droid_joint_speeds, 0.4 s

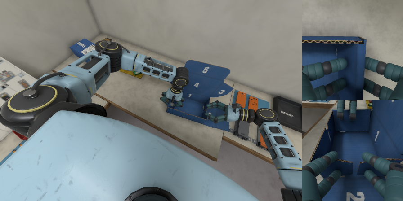R joints 26 44 -38 77 114 -77 -5, 448 -157 58, -10 88 -47, 99 12 1, 39, tips 20 -32 131, 19 23 129, -19 30 130, -19 -29 130. L joints 73 26 -98 96 80 -78 -9, 398 53 36, -12 -1 -99, -15 99 1, 19, tips 19 20 108, 19 -15 106, -19 -17 107, -19 19 107. Torso joints 721. Base. Head 29 63. Camera 104 31 601, 40 22 -89, 48 -88 0

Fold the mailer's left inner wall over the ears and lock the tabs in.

[0.00, 0.00, 0.00, 0.01, 0.00, 0.00, 0.00, 0.52, 0.000, 0.000, 0.000, 0.000, 0.000, 0.000, 0.000, 0.000, 0.000, 0.000, 0.000, 0.000, 0.00, 0.00, 0.00, 0.00, 0.00, 0.00, 0.00, 0.73, 0.000, 0.006, 0.002, 0.000, -0.012, 0.005, 0.000, -0.005, 0.001, 0.000, 0.009, 0.002, 0.000, 0.000, 0.000, 0.000, 0.00, 0.00]
